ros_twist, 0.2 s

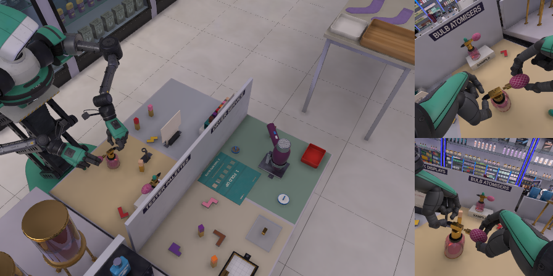R 596 -121 106, 39 43 -81, 92 -8 39, 24, tips 15 26 125, 24 67 125, 7 62 125, -10 43 56, -22 42 51. L 613 -16 101, -3 -22 -98, -99 15 0, 8, tips 18 -30 106, 18 -63 108, 6 -44 74, -10 -40 66, -21 -39 60. Base. Camera 1459 -640 1397, -32 54 -78, 84 54 3

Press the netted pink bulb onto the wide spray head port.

right_twist: {linear: {x: 0.001, y: 0.003, z: 0.000}, angular: {x: 0.01, y: 0.00, z: 0.03}}
right_gripper: {position: 0.009}
right_thumb: {thumb_x: 0.000, thumb_y: 0.000, thumb_z: 0.000}
right_index: {index_x: -0.001, index_y: -0.006, index_z: -0.001}
right_middle: {middle_x: -0.003, middle_y: -0.011, middle_z: -0.005}
right_ring: {ring_x: 0.000, ring_y: 0.000, ring_z: 0.000}
right_little: {little_x: 0.000, little_y: 0.000, little_z: 0.000}
left_twist: {linear: {x: -0.002, y: -0.007, z: -0.040}, angular: {x: 0.00, y: 0.00, z: -0.01}}
left_gripper: {position: 0.004}
left_thumb: {thumb_x: 0.000, thumb_y: 0.000, thumb_z: 0.000}
left_index: {index_x: 0.000, index_y: 0.015, index_z: 0.000}
left_middle: {middle_x: 0.000, middle_y: 0.000, middle_z: 0.000}
left_ring: {ring_x: 0.000, ring_y: 0.000, ring_z: 0.000}
left_little: {little_x: 0.000, little_y: 0.000, little_z: 0.000}
cmd_vel: {linear: {x: 0.000, y: 0.000}, angular: {z: 0.00}}
